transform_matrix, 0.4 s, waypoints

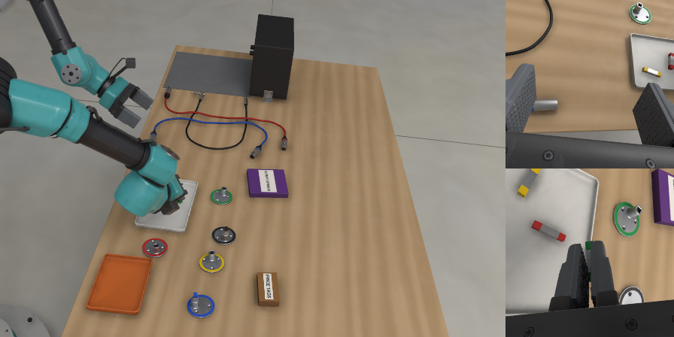R 687 -138 74, 44 65 -62, 79 4 61, 7. L 604 141 135, 80 -31 -51, -34 -94 5, 94. Camera 637 -1131 949, 18 77 -62, 98 -16 9
right matrix: -0.422 0.794 0.438 0.687 0.758 0.044 0.651 -0.138 0.498 0.606 -0.620 0.074; gripper: 0.007
left matrix: 0.491 -0.338 0.803 0.604 -0.132 -0.940 -0.315 0.141 0.861 0.049 -0.506 0.135; gripper: 0.094

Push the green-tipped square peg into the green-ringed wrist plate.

right matrix: -0.733 0.558 0.389 0.705 0.650 0.404 0.644 -0.124 0.202 0.725 -0.659 0.078; gripper: 0.000
